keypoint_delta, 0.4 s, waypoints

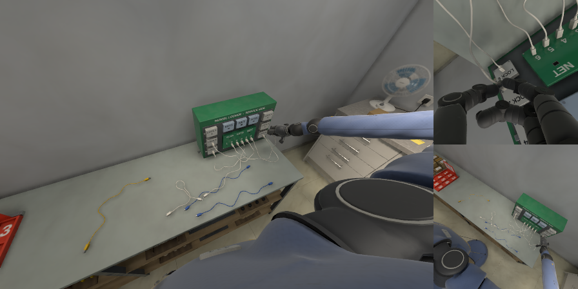R 406 734 803, -23 70 68, -90 -42 12, 0, tips 0 -24 168, 15 2 172, -15 -25 119. Base. Head -24 47. Camera 926, 0 73 68, 100 1 0

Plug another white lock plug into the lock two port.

R488502530504499501504499502t500509496i500482489m500500500 B500500500
